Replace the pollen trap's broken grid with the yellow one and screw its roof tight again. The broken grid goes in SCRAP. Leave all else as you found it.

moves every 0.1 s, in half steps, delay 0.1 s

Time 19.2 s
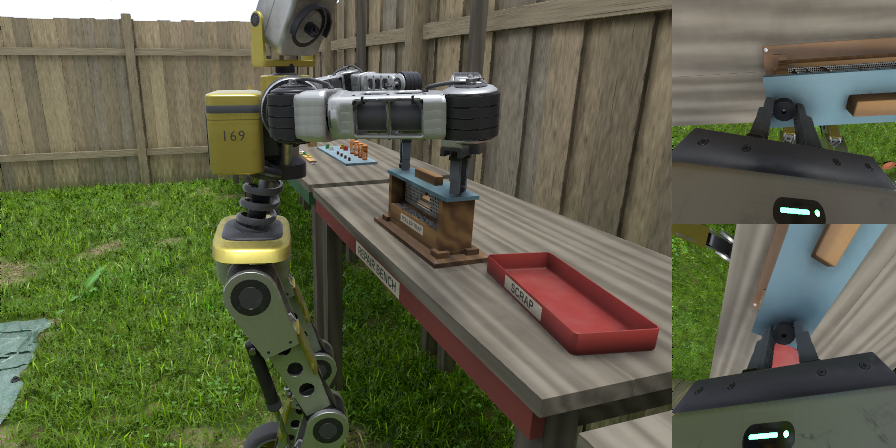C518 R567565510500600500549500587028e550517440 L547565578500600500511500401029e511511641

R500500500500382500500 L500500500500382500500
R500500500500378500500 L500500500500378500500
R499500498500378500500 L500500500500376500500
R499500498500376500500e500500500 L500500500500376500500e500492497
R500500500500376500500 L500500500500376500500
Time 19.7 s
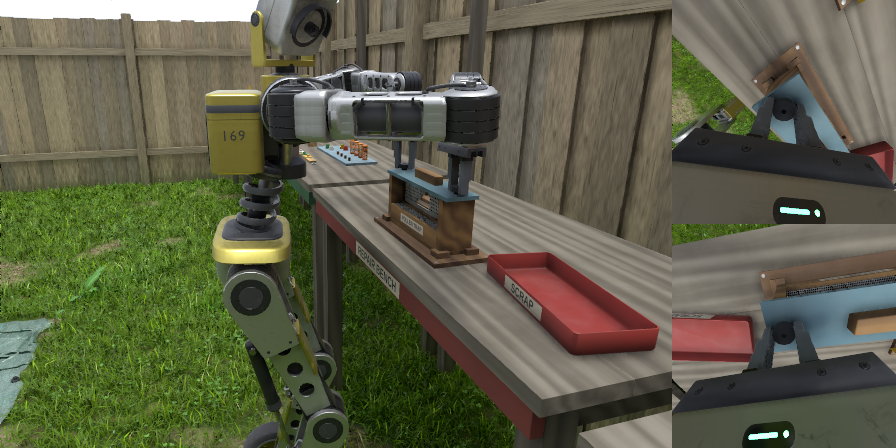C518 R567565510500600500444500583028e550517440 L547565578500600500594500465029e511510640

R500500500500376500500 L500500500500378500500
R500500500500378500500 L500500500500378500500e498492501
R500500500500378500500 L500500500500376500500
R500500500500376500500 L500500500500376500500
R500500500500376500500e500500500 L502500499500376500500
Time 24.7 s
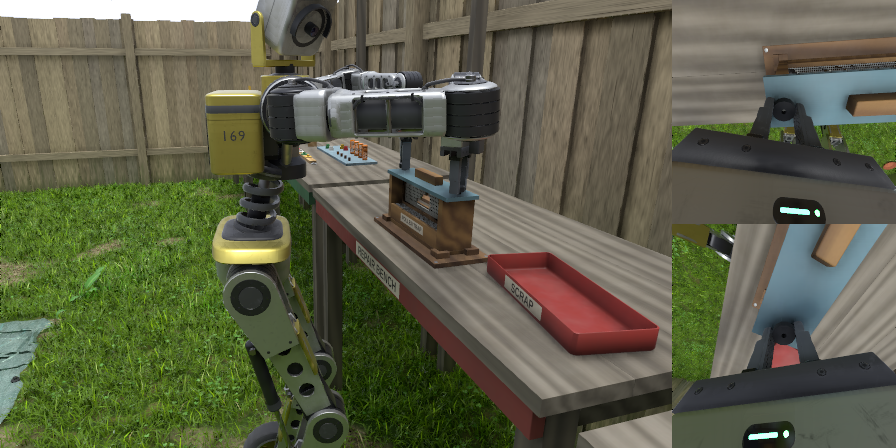C518 R567565510500600500556500583029e550515440 L548565578500600500502500400028e512511640

R500500500500382500500 L500500500500382500500e497492502
R500500500500378500500 L500500500500378500500
R500500500500376500500 L500500500500376500500
R500500500500376500500 L500500500500376500500
R500500500500376500500e500498500 L500500500500376500500e499490498
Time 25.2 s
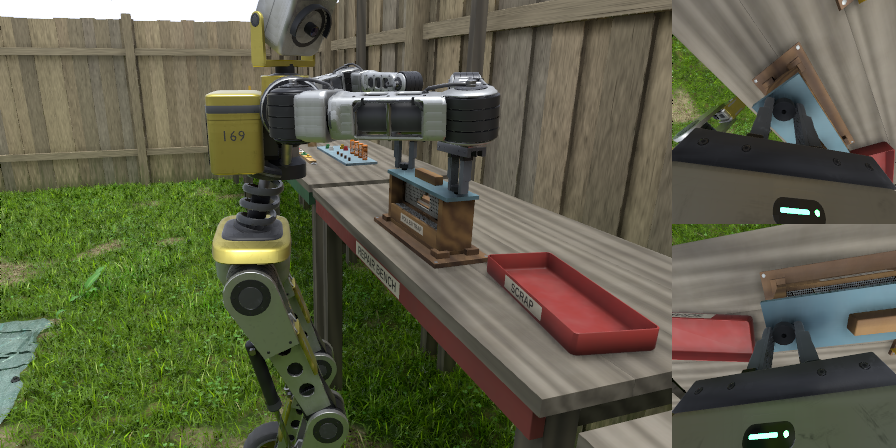C518 R567565510500600500454500589029e550517440 L547565578500600500589500454028e511510640

R500500500500378500500 L500500500500376500500
R500500500500378500500 L500500500502378499500
R500500500500376500500 L500500500502378499500
R500500500500376500500 L502500499500376500500e500488497
R500500500500376500500 L502500499500376500500
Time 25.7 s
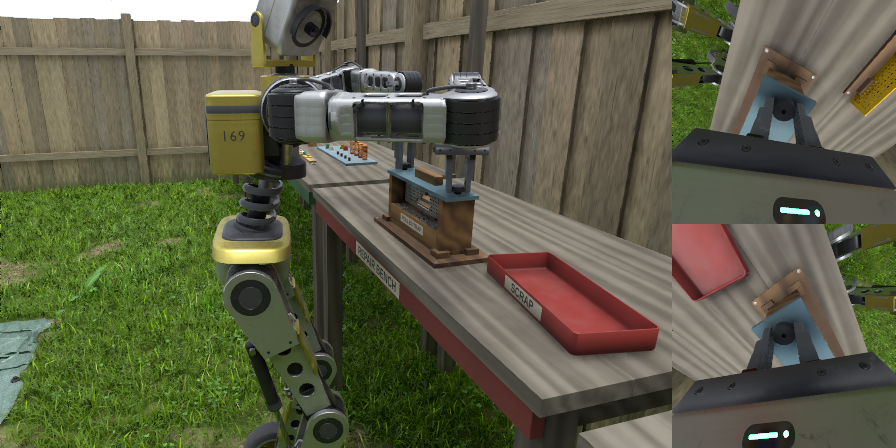C518 R567565510500600500400500497029e550518440 L547565578500600500580500560028e511509640

R500500500500376500500e500500500 L502500499502376499500
R500500500500378500500 L500500500502376499500
R500500500500378500500 L500500500500378500500
R500500500500376500500e500498500 L500500500500378500500
R500500500500376500500 L500500500500376500500
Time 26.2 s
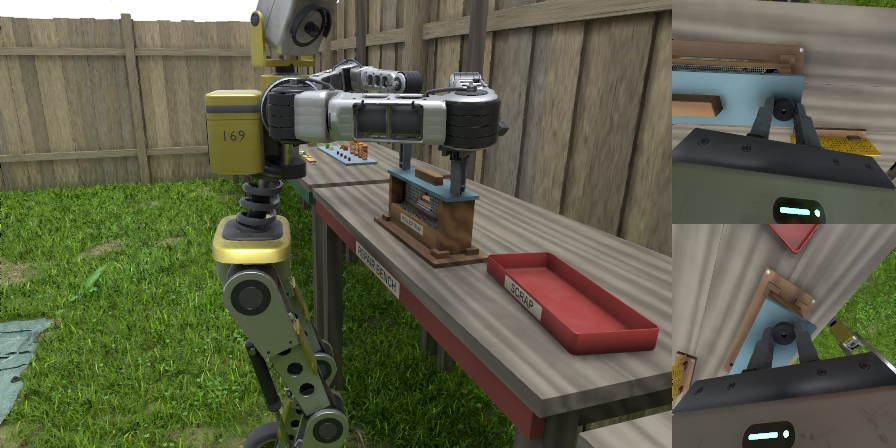C518 R567565510500600500459500409029e550519440 L547564578500600500481500598028e511507640

R500500500500376500500 L500500500500376500500e499490498
R500500500500376500500 L500500500500376500500
R500500500500378500500 L500500500500376500500
R500500500500378500500 L500500500500378500500e499488498
R500500500500384500500 L500500500500386500500
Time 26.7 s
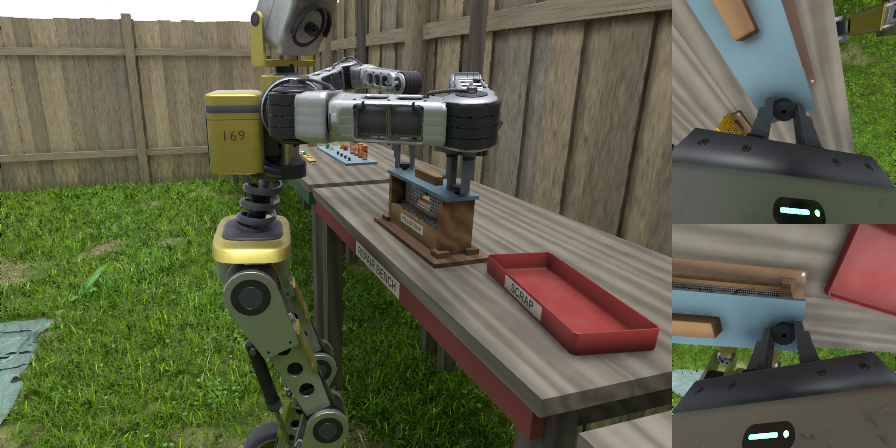C518 R567565510500600500572500431029e551520440 L548564578500600500401500514028e511504640

R500500500500426500500 L500500500500426500500
R500500500500472500500
hold
L500500500500500500500
R500500500500508500511 L500500500500508500512
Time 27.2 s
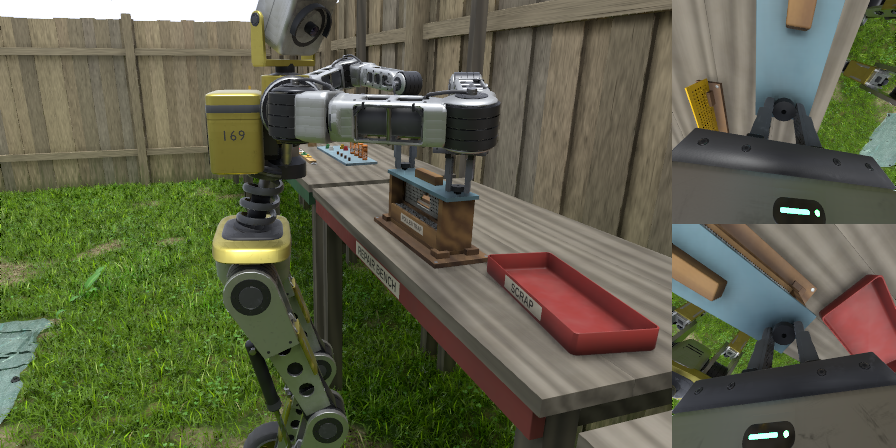C518 R567565510500600500591500458029e551520440 L548564578500600500402500481028e510504640

R500500500500550500500e502492499 L500500500500550500500
R500500500500594500500 L500500500500594500500
R500500500500618500500 L500500500500618500500
R500500500500622500500 L500500500500622500500e502504499
R500500500500624500500 L500500500500622500500
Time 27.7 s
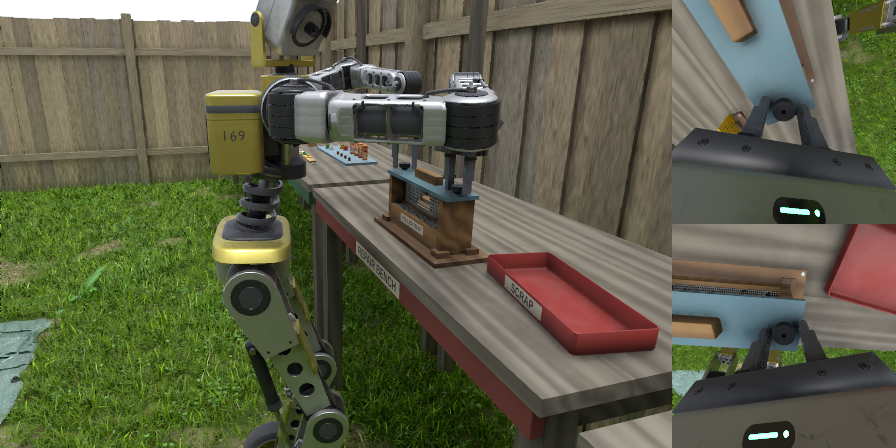C518 R567565510500600500545500410040e550519440 L547564578500600500412500547040e511505640

R500498500500624500500e502494499 L500498500500624500500
R500500500500624500500 L500500500500624500500
R500500500500622500500 L501500502500624500500
R500500500500622500500e500494500 L500502500500622500500e500508503
R500500500500624500500 L500500500500622500500
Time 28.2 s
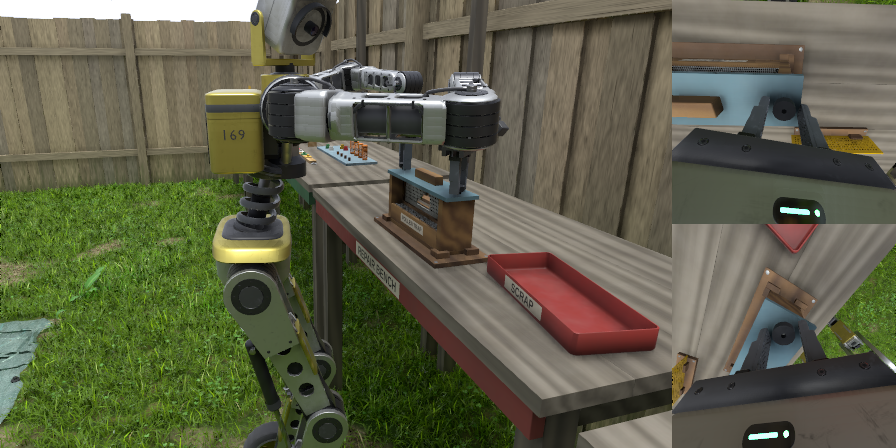C518 R567565510500600500430500428040e550518440 L548564578500600500515500599040e511507640

R500500500500624500500 L498500501500624500500
R500500500500622503500 L500500500500624500500e500502500
R500500500498622501500e500494500 L500500500500622500500
R500500500500624500500 L500500500500622500500
R500500500500624500500 L500500500500624500500
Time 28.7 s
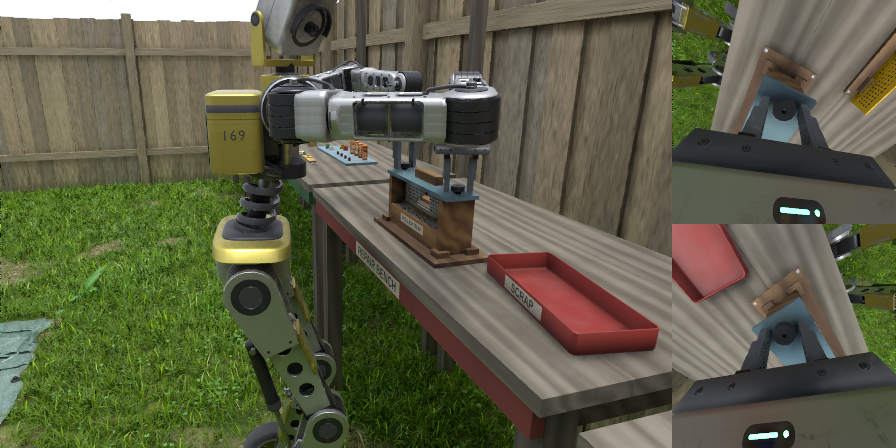C518 R567564510500600500405500532040e550518440 L548564578500600500596500529040e511508640

R500500500500624500500e499492498 L500500500500624500500
R500500500500622500500 L500500500500624500500e500504500
R500498500500622500500 L500500500500622500500
R500500500500624500500 L500500500500622500500
R500502500500624500500 L500500500500622500500e502506499
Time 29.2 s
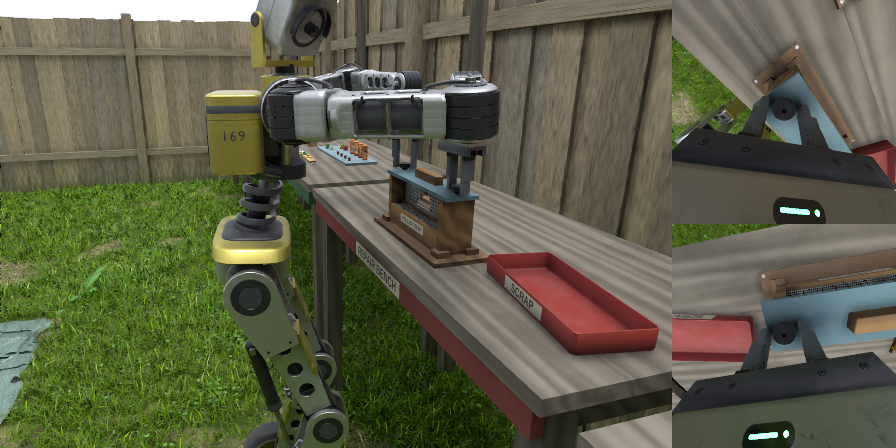C518 R567564510500600500488500599040e550516440 L548564578500600500568500426040e511510640

R500500500500622500500 L500500500500624500500
R500500500500614500500 L500500500500616500500
R500500500500574500500 L500500500500574500500
R500500500500528500460 L500500500500528500460
hold
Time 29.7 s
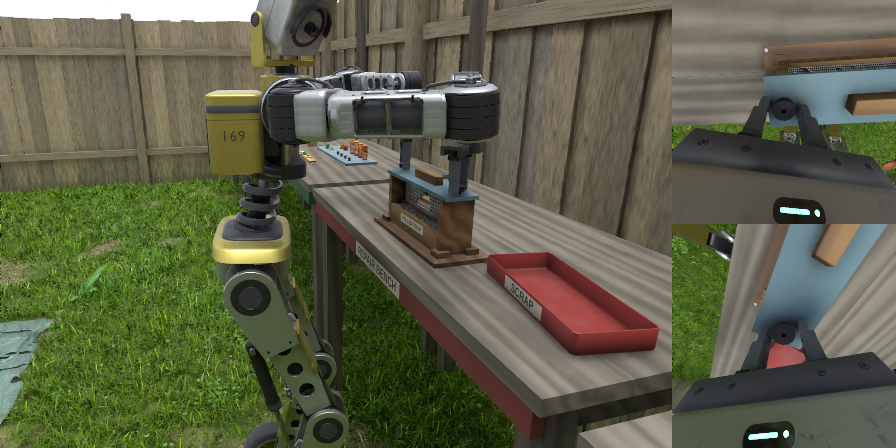C518 R567564510500600500561500580029e550516440 L548564578500600500496500400029e511512641

hold
R500500500500500500500
R500500500500492500500 L500500500500492500500e498494501
R500500500500450500500 L500500500500450500500e500488497
R500500500500404500500 L500500500500404500500
R500500500500382500500 L500500500500382500500
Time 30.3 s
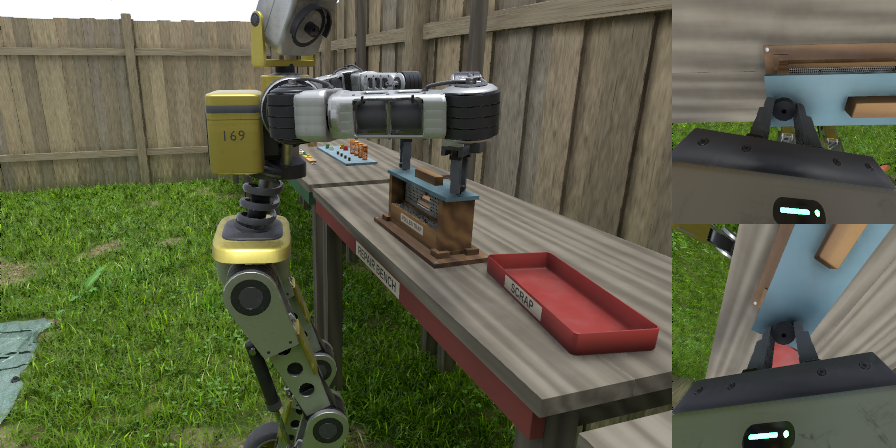C518 R567564510500600500549500587028e550516440 L548564578500600500511500401028e511511640

R500500500500378500500e500500500 L500500500500378500500
R500500500500376500500 L500500500500376500500
R500500500500376500500 L500500500500376500500
R500500500500378500500 L500500500500376500500e497492502
R500500500500378500500e500502500 L500500500500376500500
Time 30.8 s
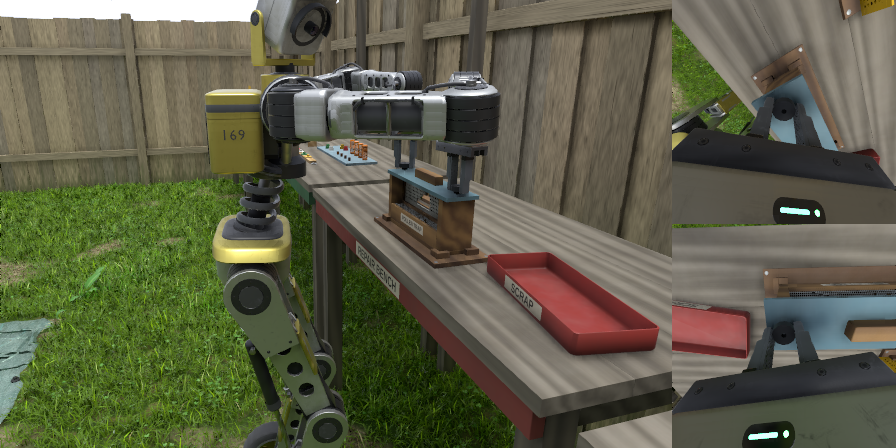C518 R567564510500600500435500576028e550518440 L548564578500600500597500475028e511509640

R500500500500376500500 L500500500500378500500
R500500500500376500500 L500500500500378500500
R500500500500376500500e500498500 L500500500500376500500e497492502
R500500500500376500500 L500500500500376500500
R500500500500378500500 L500500500500376500500
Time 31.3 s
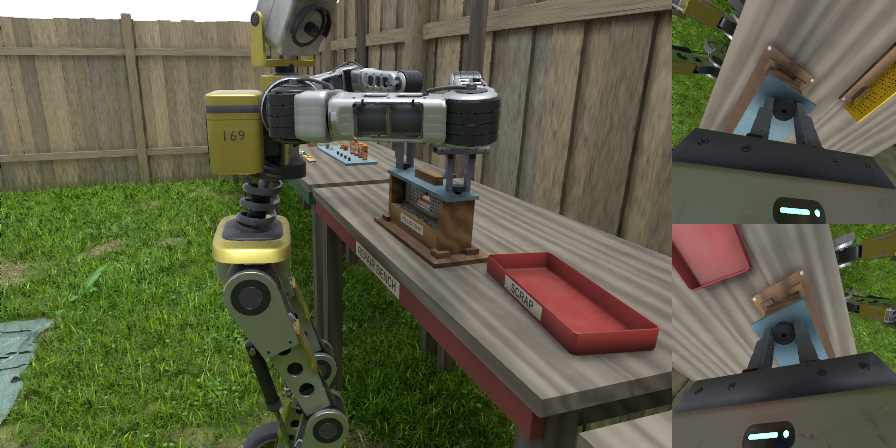C518 R567564510500600500401500486028e550518440 L548564578500600500573500569028e511508640

R500500500500378500500 L500500500500376500500
R500500500500376500500 L500500500500378500500e497488500
R500500500500376500500 L500500500500378500500
R500500500500376500500e500496500 L500500500500376500500
R500500500500376500500 L500500500500376500500
